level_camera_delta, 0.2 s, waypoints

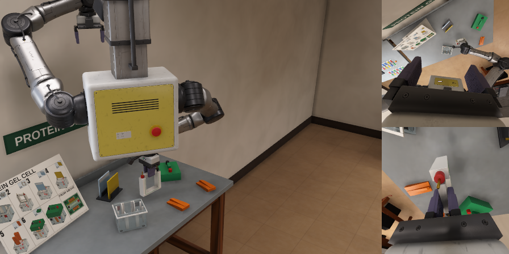R -193 915 1637, 1 100 0, -72 0 69, 14. L -435 288 1690, 0 100 1, 95 0 33, 94. Base. Camera 1069, 0 38 92, 100 -1 0

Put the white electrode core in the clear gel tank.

R477438442501514498487 L500500500 B500500500
